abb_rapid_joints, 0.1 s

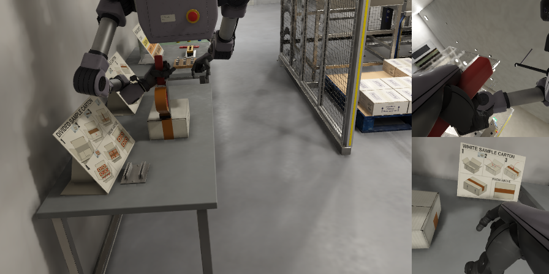R joints 33 -9 63 33 -93 -48, 531 -63 176, -35 14 -93, 44 90 -3, 38, tips 15 10 124, 24 82 125, 5 44 74, -11 40 66, -27 37 60. L joints -50 18 126 138 -64 -48, 133 53 360, -15 -97 17, -89 6 -45, 0, tips 14 -33 121, 20 -31 78, 5 -33 76, -10 -28 73, -25 -28 68. Torso joints 618. Base. Camera -1444 -57 814, 89 0 -46, -4 -100 -7
T_ROB_R: MoveAbsJ [32.6,-8.9,63.5,33.2,-93.0,-48.3], vmax, fine, tool0;
T_ROB_R: g_MoveTo 38.0;
T_ROB_R: Set_thumb [14.9,10.1,124.3];
T_ROB_R: Set_index [23.7,82.5,125.4];
T_ROB_R: Set_middle [5.0,43.7,74.0];
T_ROB_R: Set_ring [-11.3,40.2,65.7];
T_ROB_R: Set_little [-27.0,37.3,59.7];
T_ROB_L: MoveAbsJ [-49.7,17.6,125.6,138.2,-64.5,-47.9], vmax, fine, tool0;
T_ROB_L: g_MoveTo 0.0;
T_ROB_L: Set_thumb [13.8,-32.7,121.1];
T_ROB_L: Set_index [20.2,-31.3,78.2];
T_ROB_L: Set_middle [5.0,-33.5,76.2];
T_ROB_L: Set_ring [-10.0,-27.5,72.9];
T_ROB_L: Set_little [-24.9,-28.2,68.4];
Set_torso [617.8];
Set_base [0.0,0.0,0.0];

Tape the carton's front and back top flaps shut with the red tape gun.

T_ROB_R: g_MoveTo 38.2;
T_ROB_R: Set_thumb [15.2,9.9,124.2];
T_ROB_R: Set_index [23.4,82.1,125.4];
T_ROB_R: Set_middle [5.0,43.7,74.1];
T_ROB_R: Set_ring [-11.4,40.2,65.4];
T_ROB_R: Set_little [-27.2,37.2,59.7];
T_ROB_L: MoveAbsJ [-49.5,17.2,125.2,137.9,-64.6,-47.4], vmax, fine, tool0;
T_ROB_L: Set_thumb [13.6,-34.0,120.6];
T_ROB_L: Set_index [20.2,-32.7,75.4];
T_ROB_L: Set_middle [5.0,-33.1,68.3];
T_ROB_L: Set_ring [-10.0,-27.4,67.5];
T_ROB_L: Set_little [-24.8,-27.7,62.6];
Set_base [0.1,0.1,0.0];
